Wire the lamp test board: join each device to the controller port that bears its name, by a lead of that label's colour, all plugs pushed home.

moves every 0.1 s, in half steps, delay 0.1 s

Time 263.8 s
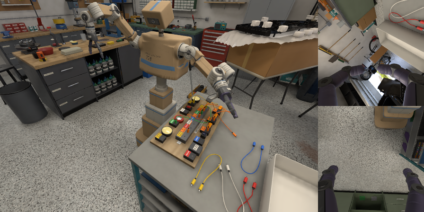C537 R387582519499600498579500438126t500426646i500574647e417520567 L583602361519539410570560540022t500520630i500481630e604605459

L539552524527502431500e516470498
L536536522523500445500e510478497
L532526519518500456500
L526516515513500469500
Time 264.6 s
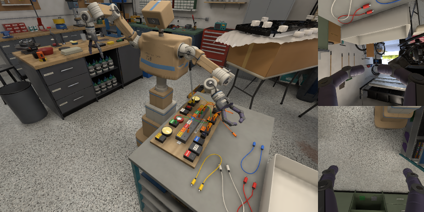C537 R387582519499600498579500438126t500426646i500574647e417520568 L594615367542541419589500546022t500520630i500481630e608599460

hold
hold
L499492506
L497492506
hold
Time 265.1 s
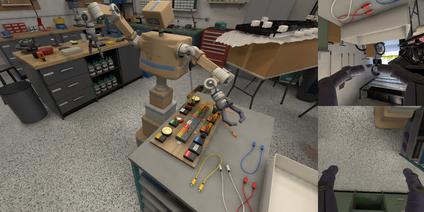C537 R387582519499600498579500438126t500426646i500574647e417520568 L594615367542541419588500547022t500520630i500481630e608600460

hold
hold
B498500500
B489500500
B475500500
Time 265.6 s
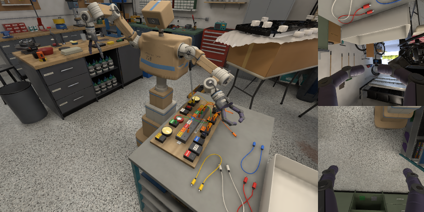C537 R387582519499600498579500438126t500426646i500574647e417520568 L594615367542541419589500547022t500520630i500481630e608600460

B460500501
B449501501
B441501501
B438501501
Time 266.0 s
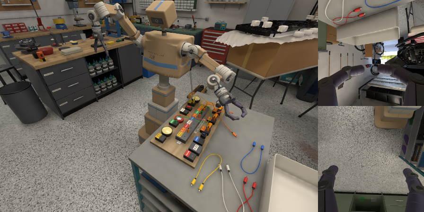C537 R396581531498600498579500439126t500426646i500574647e426520580 L603615378543541419588500547022t500520630i500481630e617600472

B439500501
B444500501
B452500500
B464501500
